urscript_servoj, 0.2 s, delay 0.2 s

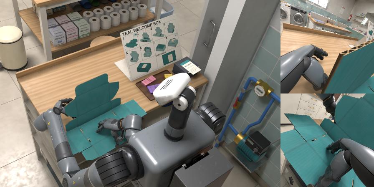R joints 1 20 -52 118 -10 -67 38, 429 11 14, 7 6 -100, 93 36 8, 96, tips 17 -13 122, 29 106 123, 6 107 125, -18 107 121. L joints 23 18 -8 81 70 -58 13, 642 97 58, -13 -82 -55, -99 14 2, 96, tips 15 12 122, 29 -107 123, 6 -107 125, -18 -107 121. Torso joints 745. Base. Camera -357 536 1357, 51 -45 -73, -57 -81 10
servoj([0.0128, 0.3465, -0.9109, 2.0618, -0.1823, -1.1758, 0.6693]) # right
rq_move(0) # right
set_thumb([0.017, -0.013, 0.122]) # right
set_index([0.029, 0.106, 0.123]) # right
set_middle([0.006, 0.107, 0.125]) # right
set_ring([-0.018, 0.107, 0.121]) # right
servoj([0.3933, 0.3127, -0.1363, 1.4088, 1.2151, -1.0058, 0.2332]) # left
rq_move(0) # left
set_thumb([0.015, 0.012, 0.122]) # left
set_index([0.029, -0.107, 0.123]) # left
set_middle([0.006, -0.107, 0.125]) # left
set_ring([-0.018, -0.107, 0.121]) # left
set_torso([0.745])
set_base([0.000, 0.000, 0.0000])

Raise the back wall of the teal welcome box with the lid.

servoj([0.0301, 0.3380, -0.8987, 2.0328, -0.1340, -1.2007, 0.6587]) # right
set_thumb([0.016, -0.012, 0.122]) # right
set_index([0.029, 0.106, 0.124]) # right
set_middle([0.006, 0.109, 0.125]) # right
servoj([0.4655, 0.3071, -0.1377, 1.2872, 1.2460, -1.0098, 0.1806]) # left
set_thumb([0.017, 0.009, 0.123]) # left
set_base([0.000, 0.000, -0.0002])
